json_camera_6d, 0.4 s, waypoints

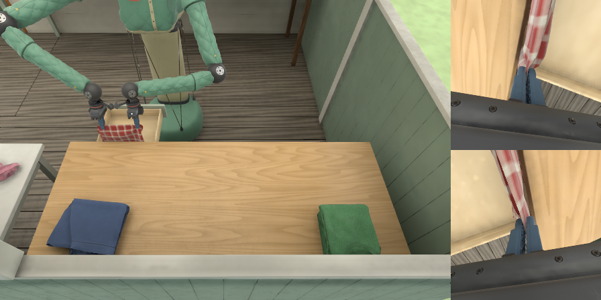R -674 -129 1575, 0 81 59, 2 59 -81, 5. L -486 -135 1580, 0 81 59, -1 -59 81, 3. Base. Camera 2116, 1 -57 -82
{"right": {"position": [-0.674, -0.129, 1.575], "rotation": [1.000, -0.013, 0.013, 0.018, 0.592, -0.806], "gripper": 0.005}, "left": {"position": [-0.486, -0.135, 1.580], "rotation": [-1.000, 0.005, -0.013, -0.014, -0.592, 0.806], "gripper": 0.003}, "base": [0.000, 0.000, 0.000]}

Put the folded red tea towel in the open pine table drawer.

{"right": {"position": [-0.676, -0.143, 1.730], "rotation": [1.000, -0.009, 0.012, 0.015, 0.487, -0.873], "gripper": 0.000}, "left": {"position": [-0.487, -0.148, 1.735], "rotation": [-1.000, 0.008, -0.014, -0.016, -0.486, 0.874], "gripper": 0.000}, "base": [0.000, 0.000, 0.000]}
